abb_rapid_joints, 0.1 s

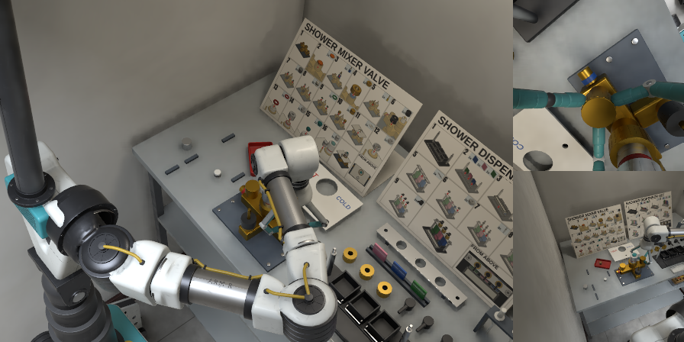R joints 109 64 -100 129 95 -88 -48, 490 -264 51, 0 0 -100, -37 93 0, 33, tips 0 -22 166, 20 11 166, -20 12 166. Torso joints 280. Camera -202 -833 1417, 43 44 -79, 75 -66 4
MoveAbsJ [108.5,64.1,-100.5,128.7,94.7,-87.6,-48.0], vmax, fine, tool0;
g_MoveTo 32.6;
Set_thumb [0.0,-22.4,166.2];
Set_index [19.8,11.3,166.5];
Set_middle [-19.6,11.8,166.5];
Set_torso [280.1];

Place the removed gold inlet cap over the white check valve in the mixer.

MoveAbsJ [107.9,64.1,-100.8,128.7,94.0,-87.1,-48.0], vmax, fine, tool0;
g_MoveTo 17.6;
Set_thumb [0.0,-18.2,164.1];
Set_index [13.7,7.4,163.5];
Set_middle [-13.0,8.3,163.5];
